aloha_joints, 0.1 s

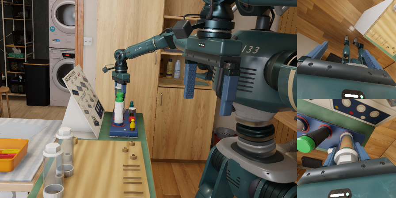R joints 51 105 -85 61 -65 67 123, 177 -755 134, -1 0 -100, 16 -99 0, 56. L joints 140 50 -116 117 123 -90 59, 362 207 374, 0 0 -100, 0 -100 0, 110. Torso joints 479. Base. Camera 713 658 515, -43 -87 -25, -90 43 7
[2.435, 0.878, -2.017, 2.034, 2.147, -1.575, 1.035, 1.00, 0.893, 1.824, -1.484, 1.069, -1.131, 1.166, 2.144, 0.51, 0.479, 0.000, 0.000, 0.000]

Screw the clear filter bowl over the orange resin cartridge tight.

[2.435, 0.878, -2.017, 2.034, 2.147, -1.575, 1.035, 1.00, 0.893, 1.823, -1.485, 1.065, -1.128, 1.166, 2.149, 0.61, 0.479, 0.000, 0.000, 0.000]
